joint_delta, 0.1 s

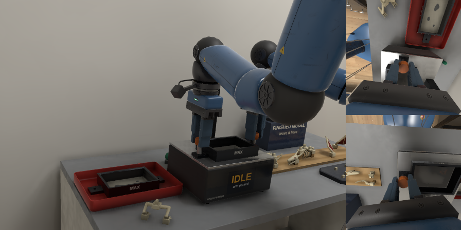R joints -17 6 100 0 -106 13, 450 -101 150, -1 0 -100, -8 100 0, 26. L joints -19 11 93 0 -104 -82, 480 78 149, 0 0 -100, 98 -20 0, 26. Torso joints 818. Base. Camera -119 660 420, 75 -61 -24, -61 -79 7

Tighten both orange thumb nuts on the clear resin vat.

R500499502499504769474 L497499503501499233474 B500500500
